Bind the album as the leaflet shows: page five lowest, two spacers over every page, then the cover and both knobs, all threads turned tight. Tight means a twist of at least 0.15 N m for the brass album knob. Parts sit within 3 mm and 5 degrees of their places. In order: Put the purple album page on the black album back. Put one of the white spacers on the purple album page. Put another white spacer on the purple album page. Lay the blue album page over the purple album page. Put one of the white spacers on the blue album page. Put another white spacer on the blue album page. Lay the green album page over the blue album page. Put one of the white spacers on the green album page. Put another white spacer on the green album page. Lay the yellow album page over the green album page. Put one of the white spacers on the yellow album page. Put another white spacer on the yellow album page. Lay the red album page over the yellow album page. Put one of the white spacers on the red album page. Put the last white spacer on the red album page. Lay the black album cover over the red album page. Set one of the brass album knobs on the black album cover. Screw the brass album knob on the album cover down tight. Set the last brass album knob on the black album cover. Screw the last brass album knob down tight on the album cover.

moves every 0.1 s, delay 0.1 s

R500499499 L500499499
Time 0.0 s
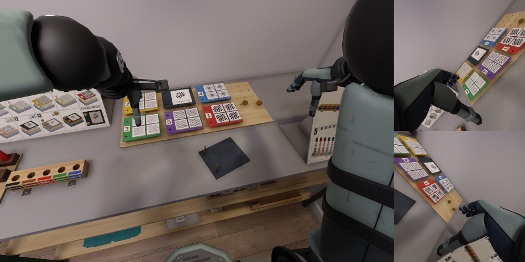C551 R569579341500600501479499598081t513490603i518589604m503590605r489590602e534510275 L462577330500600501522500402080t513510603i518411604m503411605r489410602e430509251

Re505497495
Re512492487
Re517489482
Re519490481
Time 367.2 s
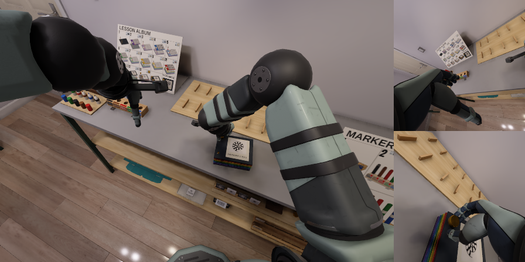C551 R525647362499600500544500590028t512519604i520562605m505557604r492536547e537541309 L462577329500600500522500402080t513510603i518411604m503411605r489410602e430509251

R500499500500494500500
hold
R499499499
hold
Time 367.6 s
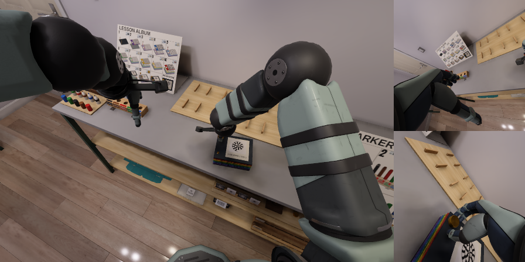C551 R525647362499600500533500594027t512519604i520561606m505558604r492536547e538540309 L462577329500600500522500402080t513510603i518411604m503411605r489410602e430509251

hold
R499499501t500502500i500498500m501502501r500498508
R498499504t500505500
hold
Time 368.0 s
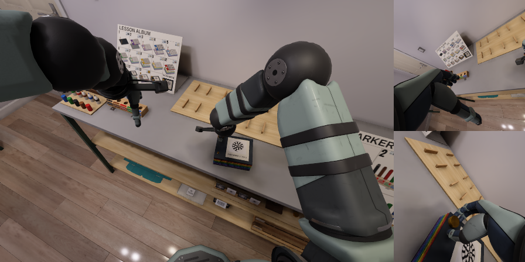C551 R524647363499600500533500594026t512520604i520560606m505559605r492534551e537541309 L462577329500600500522500402080t513510603i518411604m503411605r489410602e429509251

R500500500500501500500t500504500
Rt501503499i499497499m500498499
R500500499500502500500t501509498i499494499m500495499r500500499
R500502499500506500500t502516495i499491498m499492498r500500497
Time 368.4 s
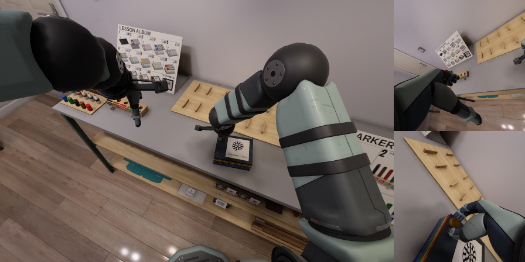C551 R524647364499600500534501594022t512524604i520558605m506558605r492534555e537541309 L462577329500600500522500402080t513510603i518411604m503411605r489410602e430509251

R501503499500511500500t502519493i499489497m499491497
R501503499500515500500r500500498
R501503499500520499500t503519493i498489497m500491497r500500498
R501502498499532499500r500500498
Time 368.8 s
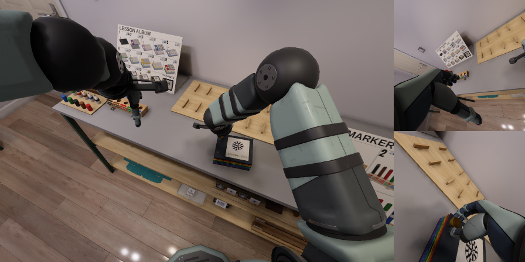C551 R524647364499600500551500586018t511525604i520556605m505556604r492534552e533544310 L462577329500600500522500402080t513510603i518411604m503411605r489410602e430509251

R501502497499542499500t505519493r500500498
R501502497499546499500
R500502497499543500500t506518494r500501498
R500501497500527500500
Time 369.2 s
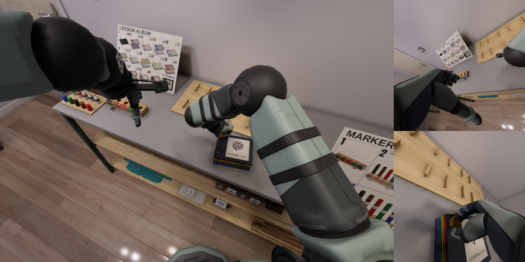C551 R524648364499600500591501541017t509526603i520557605m505555604r492534550e524555311 L462577329500600500522500402080t513510603i518411604m503411605r489410602e430509251

hold
Rt507518494r500501499
hold
hold
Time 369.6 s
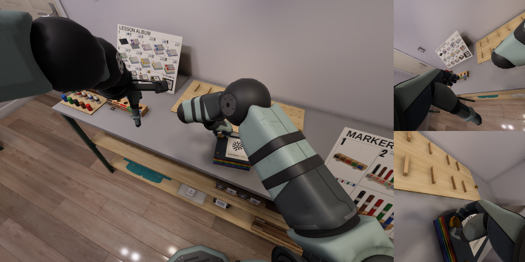C551 R524647363499600500596501527017t510526603i520557605m505555604r492536548e522557311 L462577329500600500522500402080t513510603i518411604m503411605r489410602e430509251

R501499498499497500500t506514496i498491497m500495498
R501498499500491500500t502505499i499497499m500498499
R501498499500477500500t499500500i500499500m500501500
R501498499500463501500t499500500i500501500
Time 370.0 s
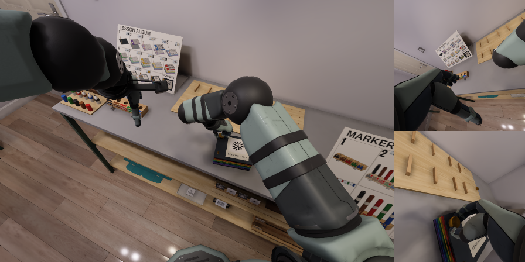C552 R524647363499600500593501538019t511525604i520558605m505555604r492536548e525553310 L462577329500600500522500402080t513510603i518411604m503411605r489410602e430509250

R501499500501457501500t499499500m500501500
R501499500501459501500i500501500m500501500e525480499
R500499499500474501500t500498500i500502500m500503500
hold
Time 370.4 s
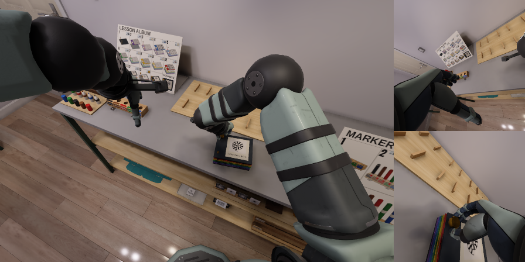C551 R525647364499600500555501583022t510524604i521560606m505557604r492536548e534544310 L462577329500600500522500402080t513510603i518411604m503411605r489410602e430509251

hold
Rt501498500i500499500r500499503
Rt502497500r500498505
Rm500500501r500498505
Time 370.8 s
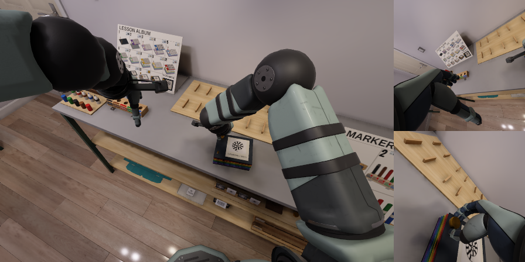C551 R524647363499600500553501585026t510522604i521560605m505559604r492535549e534543310 L462577329500600500522500402080t513510603i518411604m503411605r489410602e430509251

R501499500t502503501i499496500m500498501r500499505
R501499502i499494500m500496501
R501499501t501504500i500494500m500495500
R501499500t501501500i500499500m500499500
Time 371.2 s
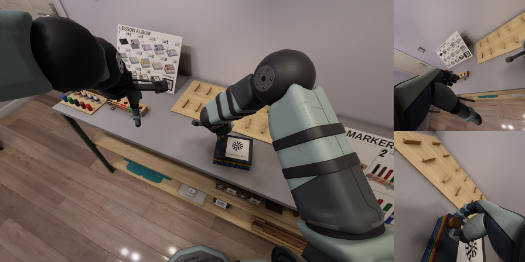C551 R524647364499600499553501585022t512522605i520556606m505557606r492533555e534544310 L462577329500600500522500402080t513510603i518411604m503411605r489410602e430509251

R501499500500501500500t501509497i499496498m500497498r500500499
Rt502518495i499493498m500494497r500500498
R500500499501504500500t502523492i499490497m500491496r500500497
R500502499501509499500t503521493m500492497
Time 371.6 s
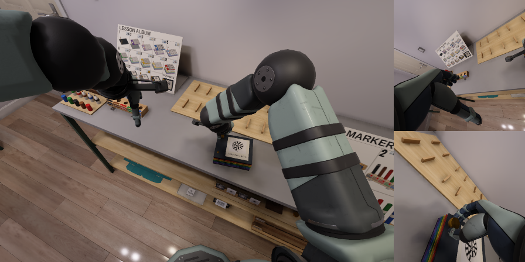C551 R525647364499600499554501584019t512524604i520556605m505555604r492534554e534544310 L462577329500600500522500402080t513510603i518411604m503411605r489410602e430509251

R500503499500513499500i498488496m500492497r500500498
R500502499500517500500r500500498
R500502499499521500500r500500498
R500502498499526500500t506520493r500500498
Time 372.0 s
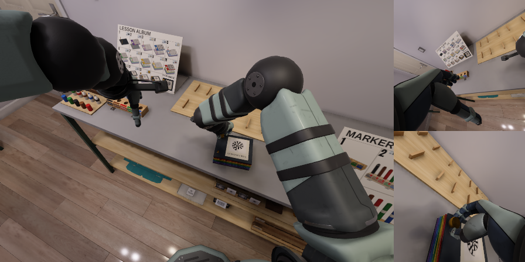C551 R525647365499600500574501567017t509525604i521555605m505554604r492534551e530548311 L462577329500600500522500402080t513510603i518411604m503411605r489410602e430509251

R500502498500529500500
R500502498500529499500t509520493m499492497r500501498
R500501497499521499500
R500501497499510500500
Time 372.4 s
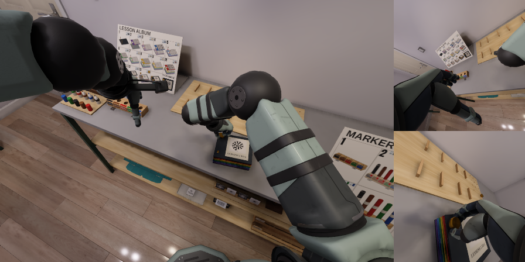C551 R525648364499600500593501536017t508526604i521555605m505554604r492534549e524556311 L462577329500600500522500402080t513510603i518411604m503411605r489410602e430509251

hold
Rt510519493i497488496r500501499
hold
R501501498500499500500t505510498i498493499m500496499
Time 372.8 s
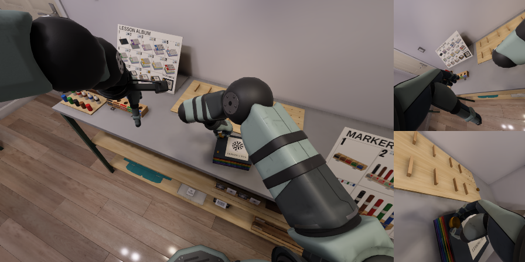C551 R524647364499600500595501532017t510526604i521556605m504554604r492535548e523557311 L462577329500600500522500402080t513510603i518411604m503411605r489410602e430509251

R501499498500496500500t499500500i500499500m500501500r500499501
R501498499500485500500i501500500
R501499499500469501500t499500500m500501500
R501499499500459501500t499500500i500500499m500501500
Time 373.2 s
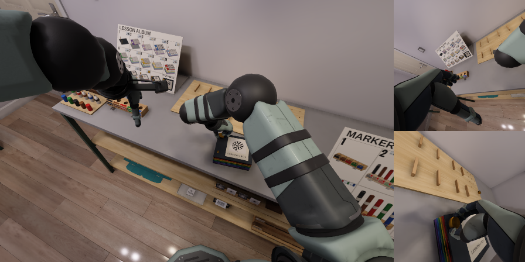C552 R525647364499600500588501548020t509524604i521557606m504556605r492534548e527551311 L462577329500600500522500402080t513510603i518411604m503411605r489410602e430509250

R501498500500455501500t499499500i499501500m500501500
R500499500501465501500t499497500i499503500m500503500
R500499499501484501500t500497499i500503500
Rt501497500i500501500r500500501
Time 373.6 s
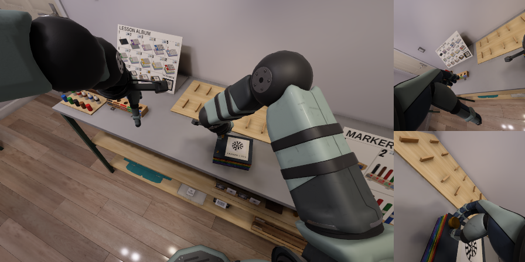C551 R524647364499600500549500587024t508522604i521560605m504558605r492534548e535543310 L462577329500600500522500402080t513510603i518411604m503411605r489410602e429509251

Rt502498500r500500503
Rt503498500i499499500m501501500r500499505
Rt503499500r500499505
R501499499t502501501i499498500m501499501r500500504
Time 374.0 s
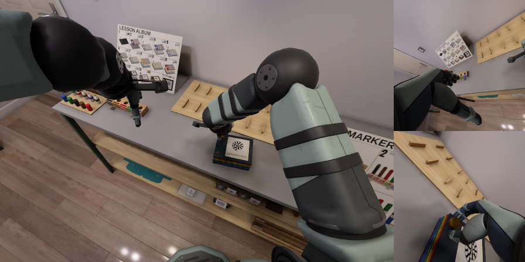C551 R525647364499600500548501588028t511519604i520560605m505560605r492534552e535543310 L462577329500600500522500402080t513510603i518411604m503411605r489410602e430509251

R501499500t501504501i500495500m500496501
R501499501500501500500i500495500
R501499500t501505500i500495500m500494500
Rt501505499i499498500m500498499
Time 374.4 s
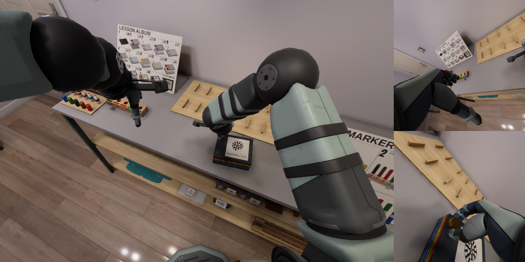C551 R525647365499600500549501587022t512521605i520556606m505556606r492534555e535543310 L462577329500600500522500402080t513510603i518411604m503411605r489410602e430509251

Rt502514496i499495498m500495497r500500498
R500500499500502500500t502521493i499491497m500492496
R500501499500506500500t502521493i499490497r500500497
R500503499500511500500t502518494
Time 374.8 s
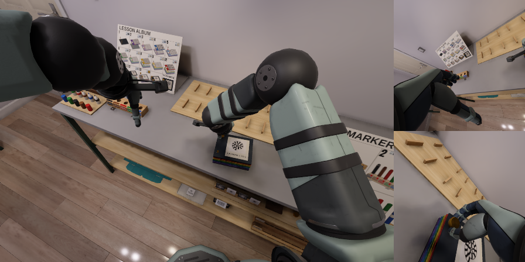C551 R525647365499600500552501585018t511524604i521556605m506554605r492534553e534544310 L462577329500600500522500402080t513510603i518411604m503411605r489410602e430509251

R500503499500516499500t503514496i498491498m499494498r500500498
R500502498500519499500t504516495i498491497m499493498r500500498
R500502498499523500500t506518494i498490497m499492498r500500498
R500502498499527500500t507520493i498488496m500491497r500500498
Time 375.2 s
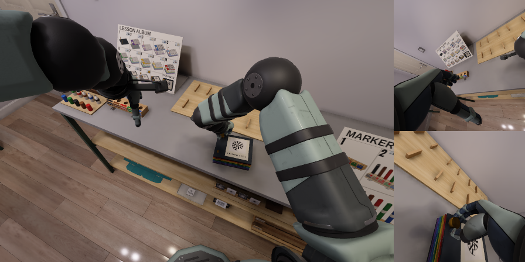C551 R525647365499600500574501567017t509525604i521555605m505554605r492534550e530548311 L462577329500600500522500402080t513510603i518411604m503411605r489410602e430509251

R501501498499529499500r500500498
R500501497499527499500t508520493r500501498
R500501497500516500500
hold
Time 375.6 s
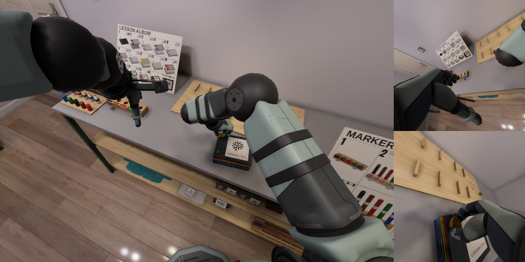C551 R525648364499600500593501536016t509525604i521555605m505553605r492535548e524555311 L462577329500600500522500402080t513510603i518411604m503411605r489410602e430509251

Rt508520493r500501499
hold
Rt506515496i497490498m500495498
R500499499500497500500t502505499i499497499m500498499
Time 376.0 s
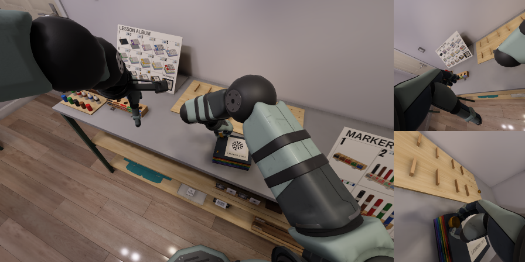C551 R525648364499600500593501536016t510525604i521556605m505553605r492536547e524556312 L462577329500600500522500402080t513510603i518411604m503411605r489410602e430509251

R500497500500491500500t500499500i501500500m500501500r500499501
R500497500500477500500i501500500
R501498500501463501500t500499500i500500499
R501498500501457501500i500501500m500501500
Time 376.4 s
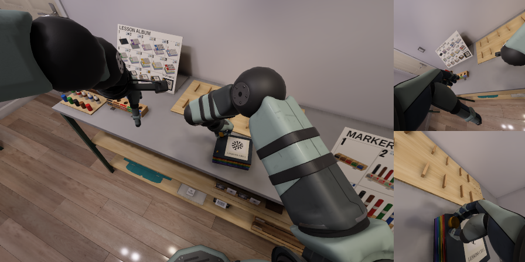C551 R525647364499600500575501566020t510523604i522557606m505554605r492535548e530548310 L462577329500600500522500402080t513510603i518411604m503411605r489410602e430509250

R501499499500459501500t500498500i500503500m500503500
R500499499500474501500t500497500i500504500m500505500
hold
Rt501498500i499500500r500500503
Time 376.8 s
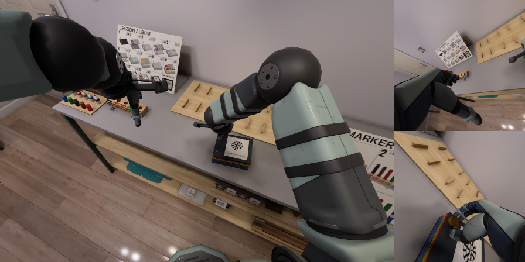C551 R525647365499600500544501590027t510520604i522561605m505559605r492535548e536543310 L462577329500600500522500402080t513510603i518411604m503411605r489410602e429509251

Rt502499500r500499505
Rt503502500i498498500m500499500r500499507
R500499500t502505500i499495500m500495500
R500498501t501504500i499494500
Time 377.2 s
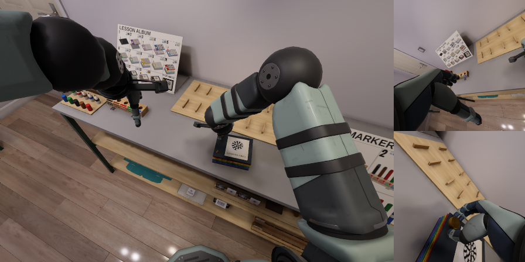C551 R525647365499600500544501590024t512522604i520559605m505558605r492534555e536543310 L462577329500600500522500402080t513510603i518411604m503411605r489410602e430509251

Rt500504500i500495500m500495500
R500499500t501504499i500498499m500499499
R500499500500501500500t502512497i499495498m500497498r500500498
R500500499500502500500t502520493i499492497m500493497
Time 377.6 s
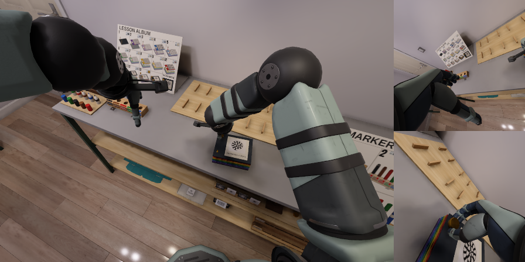C551 R525647365499600499545501589020t512523604i520556605m505555605r492534555e536543310 L462577329500600500522500402080t513510603i518411604m503411605r489410602e430509251

R500502499501506500500t502520493i499490497r500500497
R500503499500511500500t502520493i499489497m499492497
R500503498499515499500i498489497r500500498
R500502498500519499500t504519494m500492497r500500498
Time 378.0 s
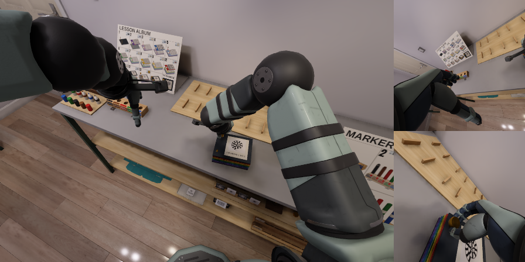C551 R525647366499600500558501582017t511525603i521556605m504554604r492534552e533545311 L462577329500600501522500402080t513510603i518411604m503411605r489410602e430509251

R500502498500524500500r500500498
R500502498499527500500
R500502498499528499500t507518494r500500498
R499501498500527499500
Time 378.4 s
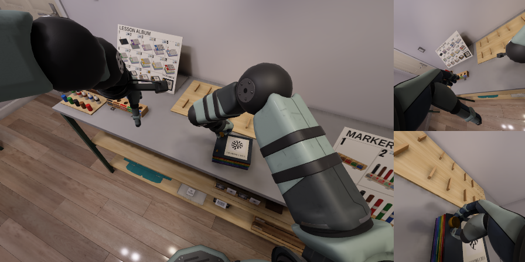C551 R525648365499600500584501554014t509527603i520556605m505552604r492534550e527552311 L462577329500600500522500402080t513510603i518411604m503411605r489410602e430509251

R499501498500517500500t508518494i498486496m499494498r500501498
hold
R500500499t508516494i497485495m500497499r500501499
Rt509516494i497484495m500500501r500501499
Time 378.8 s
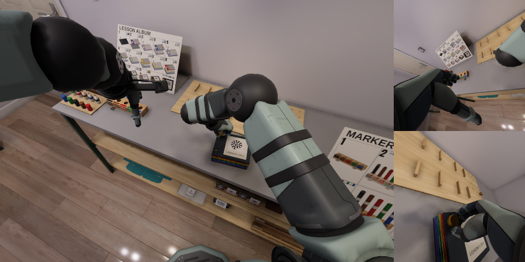C551 R525648365499600500591501541011t510529603i520557605m505548602r492535548e524555311 L462577329500600500522500402080t513510603i518411604m503411605r489410602e430509251

hold
Rt505509497i499490497
R500498499t497492503i501506502m500502500r500499502
R500497499t496486504i501512503m500506501r500499504
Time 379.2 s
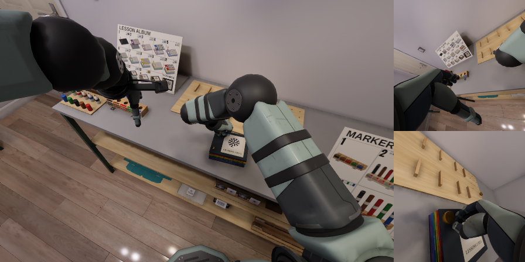C551 R525648365499600500591501541000t515537600i519548603m505548603r492535548e524555311 L462577329500600500522500402080t513510603i518411604m503411605r489410602e430509251

Rt497483504i501513502m501509502r500498505
Rt499486502i500511501m501510502r500499505
R501499499t500490501m500508501
Ri500502500m500505500r500500502
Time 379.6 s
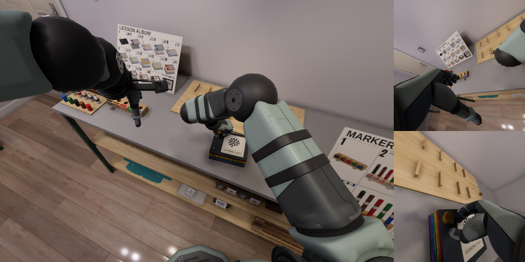C551 R524647365499600500591501541029t512520604i520562606m505560605r492533554e524555311 L462577329500600500522500402080t513510603i518411604m503411605r489410602e430509251

hold
R499499501t501499500i500499500r500500501
R495499508i500499500
R492500513
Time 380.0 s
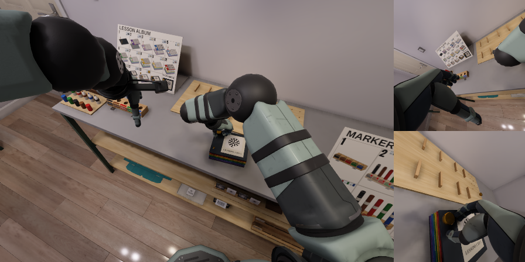C551 R523647367499600500591501541032t513517604i520562606m505562605r492533555e523556311 L462577329500600500522500402080t513510603i518411604m503411605r489410602e430509251

R495499508500498500500
R499499502500491500500
R502499499501474501500
R502499498501460501500
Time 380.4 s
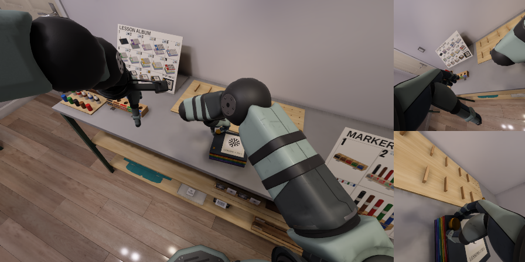C552 R523647369499600500582501558032t513517604i520562605m505562605r492534555e525554311 L462577329500600500522500402080t513510603i518411604m503411605r489410602e430509250

R501499498501455501500
R501499499500459501500
R500499499500477501500
hold
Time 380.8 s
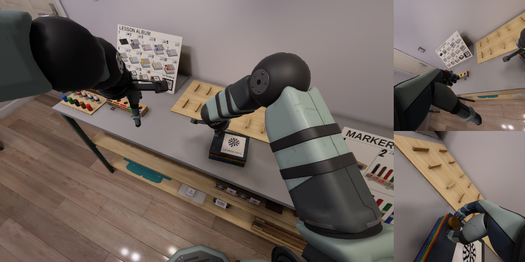C551 R522647369499600500540501592032t513517604i520562605m505562605r492534555e534544311 L462577329500600500522500402080t513510603i518411604m503411605r489410602e429509251

hold
hold
hold
R500498500i500499500
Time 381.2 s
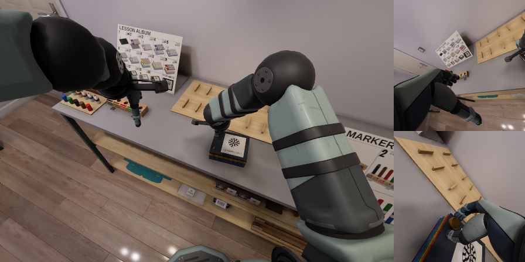C551 R522647369499600500539501592032t513517604i520562605m505562605r492534555e535544310 L462577329500600500522500402080t513510603i518411604m503411605r489410602e430509251

Rt500504500i500495500m500496500
R500498500t500505500i500494500m500495500
R500499499500501500500i500494500m500495500
R500499499t500504500i500495500m500495500
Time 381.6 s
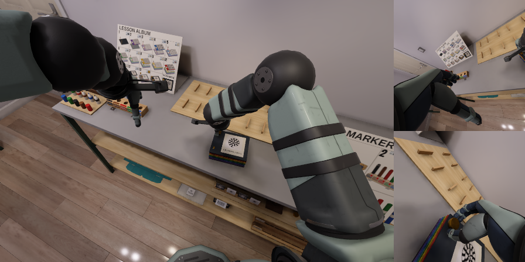C551 R522647369499600500540501592023t513521605i520556606m505557605r492534555e535544310 L462577329500600500522500402080t513510603i518411604m503411605r489410602e430509251

R500500499500502500500t499500500i500499500m500498500
R500502499500506500500t500506499i500496499m500499499r500500499
R500504499500511500500t501512497i499494498m500497498r500500498
R500503499500515499500t502515496i499492498m500495498r500500497
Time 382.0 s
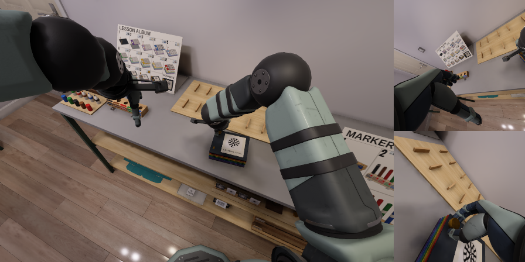C551 R522647370498600500548501588020t512522604i520555605m505555604r492534554e533546311 L462577329500600500522500402080t513510603i518411604m503411605r489410602e430509251

R500501498500519499500t503516495i499492497m500495498
R500501499500524500500t504517495i498491497m500494498r500500498
R501501499500528500500t505518494i498490497m499492497r500500498
R500500499500528499500t507519494r500500498
